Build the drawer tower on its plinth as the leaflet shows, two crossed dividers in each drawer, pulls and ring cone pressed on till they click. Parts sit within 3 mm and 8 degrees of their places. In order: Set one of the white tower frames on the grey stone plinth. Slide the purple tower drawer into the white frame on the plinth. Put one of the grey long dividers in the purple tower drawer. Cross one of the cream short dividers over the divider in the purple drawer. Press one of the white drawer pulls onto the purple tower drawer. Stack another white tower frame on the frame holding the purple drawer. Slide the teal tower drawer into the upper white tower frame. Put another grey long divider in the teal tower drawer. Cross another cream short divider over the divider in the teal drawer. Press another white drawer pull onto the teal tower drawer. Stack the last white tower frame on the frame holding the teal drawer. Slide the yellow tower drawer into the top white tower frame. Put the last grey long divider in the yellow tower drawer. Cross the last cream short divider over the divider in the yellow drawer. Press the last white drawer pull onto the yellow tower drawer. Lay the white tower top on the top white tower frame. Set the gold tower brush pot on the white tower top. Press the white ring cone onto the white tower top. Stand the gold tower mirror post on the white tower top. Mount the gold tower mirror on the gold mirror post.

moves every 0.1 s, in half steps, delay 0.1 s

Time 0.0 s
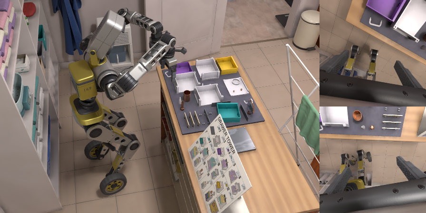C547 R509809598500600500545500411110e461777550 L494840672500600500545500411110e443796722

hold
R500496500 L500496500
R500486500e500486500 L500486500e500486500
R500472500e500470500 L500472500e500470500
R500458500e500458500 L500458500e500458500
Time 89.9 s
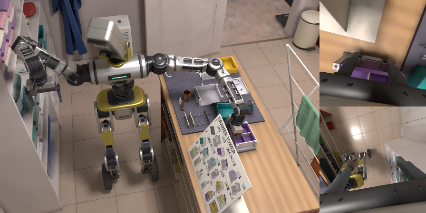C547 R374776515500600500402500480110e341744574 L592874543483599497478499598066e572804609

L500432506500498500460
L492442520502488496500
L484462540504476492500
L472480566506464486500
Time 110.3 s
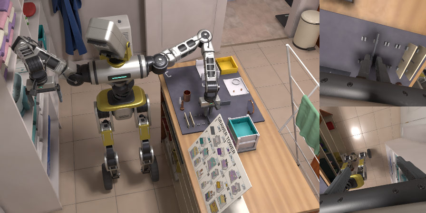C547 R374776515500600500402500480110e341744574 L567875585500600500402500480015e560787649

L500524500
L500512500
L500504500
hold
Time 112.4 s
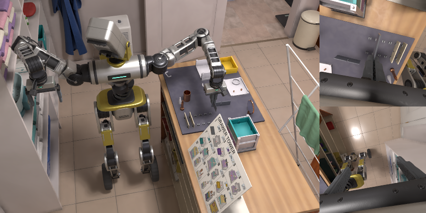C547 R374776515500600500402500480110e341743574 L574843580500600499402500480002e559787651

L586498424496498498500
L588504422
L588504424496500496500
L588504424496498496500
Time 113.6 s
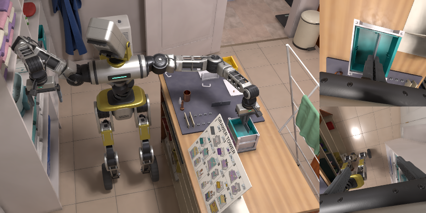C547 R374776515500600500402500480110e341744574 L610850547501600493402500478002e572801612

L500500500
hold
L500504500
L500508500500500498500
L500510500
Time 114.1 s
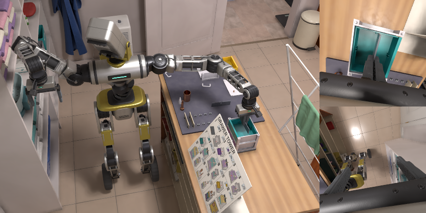C547 R374776515500600500402500480110e341744574 L610851547502600493402500478002e572802612

L500510502
L500508502
L500508502
L500508502
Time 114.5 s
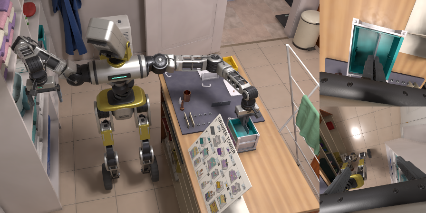C547 R374776515500600500402500480110e341744574 L610853547502600493402501478002e572802613

L500508502
L500508500502500500500
L500508500504500502500
L500508498508500502500
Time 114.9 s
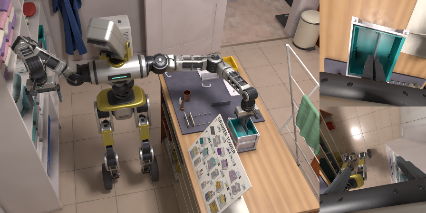C547 R374776515500600500402500480110e341744574 L610855548502600494402501478002e572802613

L500508498510500502500
L500508498508500502500
L500510498
L500510500502500500500
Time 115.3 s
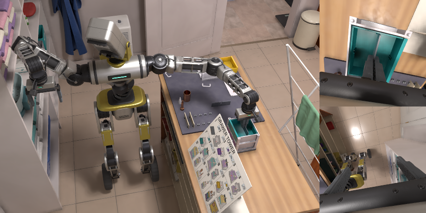C547 R374776515500600500402500480110e341744574 L610857547500600500402500478002e572803609

L500512500
L500512500
L500510500
L500510500
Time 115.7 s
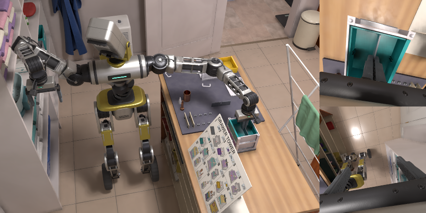C547 R374776515500600500402500480110e341744574 L610859547501600501402501478002e572804608

L500510500
L500510500
L500510500
L500512500
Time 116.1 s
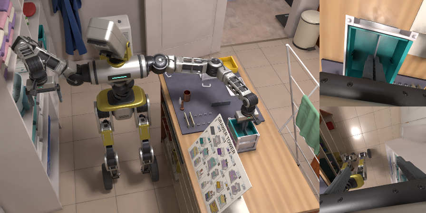C547 R374776515500600500402500480110e341744574 L610861547501600500402501478002e572804608

L500510500
L500506500
hold
hold
L500502500500500500511
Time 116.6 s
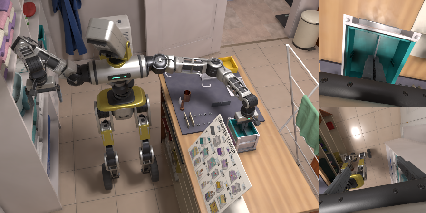C547 R374776515500600500402500480110e341744574 L610863547501600500402501478002e572805608

hold
hold
hold
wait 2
L500478500
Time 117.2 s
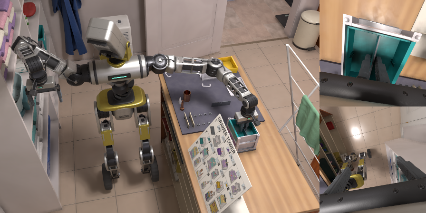C547 R374776515500600500402500480110e341744574 L610863547501600500402501478013e572805608

L500454500
L500436500
L496430502
L480444510502500500500
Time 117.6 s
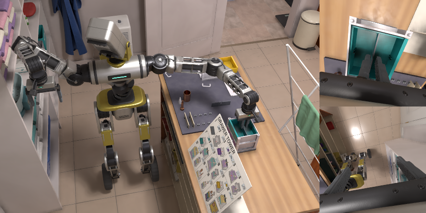C547 R374776515500600500402500480110e341744574 L610855547501600500402501478013e572804608

L460468522504500500500
L434490536506500502500
L414504548508500504500
L402512554510500504500
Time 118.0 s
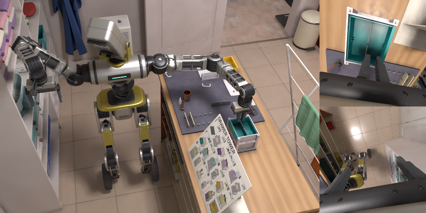C547 R374776515500600500402500480110e341744574 L602847552501600503402501478013e572800615

L398514554510500504500
L398514554508500504500e484474560
L398514556508500504500e482480556
L398512556508500504500e482482548
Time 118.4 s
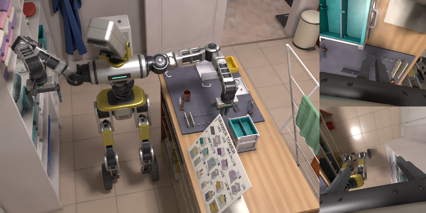C547 R374776515500600500402500480110e341744574 L582849563499600509402501479013e569793629

L398512554510500504500e484482540
L398512554510500504500e484482536
L400516554508500504500e484484528
L410522548508502504500e490490520
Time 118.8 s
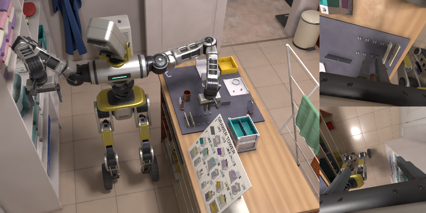C547 R374776515500600500402500480110e341744574 L560852575498599515402501479013e566790638

L422532540508502504500
L450552526504500504500
L476566514
L492560504
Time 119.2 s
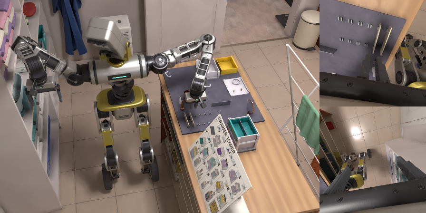C547 R374776515500600500402500480110e341743574 L545859584497598520402501480013e565788640

L498546500
L500524500
L500508500
L500500500500500500500
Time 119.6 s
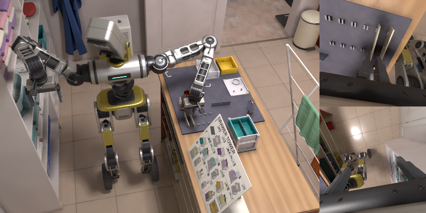C547 R374776515500600500402500480110e341743574 L544869584496598520402500480013e566789637

hold
L500502500
L500512500
L502526502
L502538502
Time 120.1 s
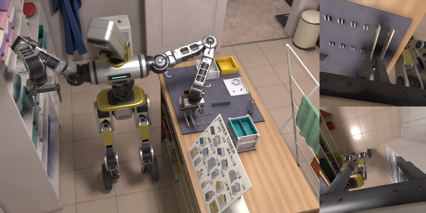C547 R374776515500600500402500480110e341743574 L544870584496598520402500480013e566789637

L500542500
L500534498
L500522500
L500510500500500500500
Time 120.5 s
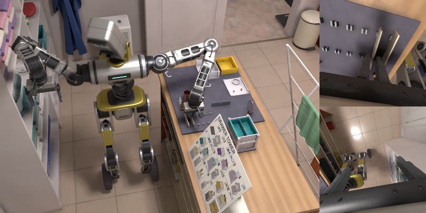C547 R374776515500600500402500480110e341743574 L544878585496598520402500480013e568791634

hold
hold
L500500500500500500487
hold
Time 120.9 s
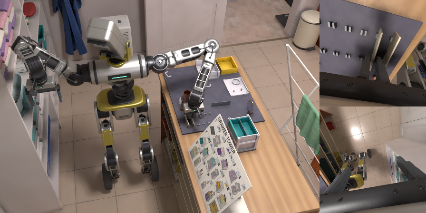C547 R374776515500600500402500480110e341743574 L544879585496598520402500480013e568791633

hold
hold
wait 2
L500484500
L500464500
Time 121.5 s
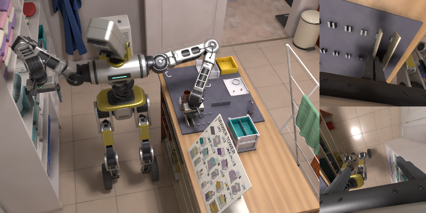C547 R374776515500600500402500480110e341743574 L544879585496598520402500480002e568791633

L500446500
L502434498e488490528
L514424492502508500500e490498522
L532422486502520500500
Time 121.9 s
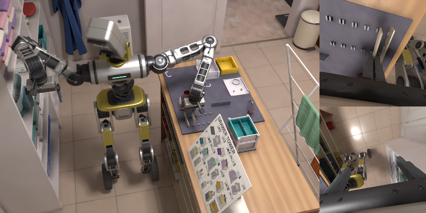C547 R374776515500600500402500480110e341743574 L544867584496598520402500480002e566788638

L558438474502538500500
L582454462502552500500
L594464454502558500500
L596466452502558500500
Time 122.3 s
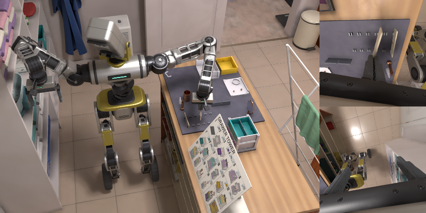C547 R374776515500600500402500480110e341744574 L558854578502598522400500510002e566789637

L596466452502560498500
L596466452502560496500
L596466452502560498500
L598468452500560498500
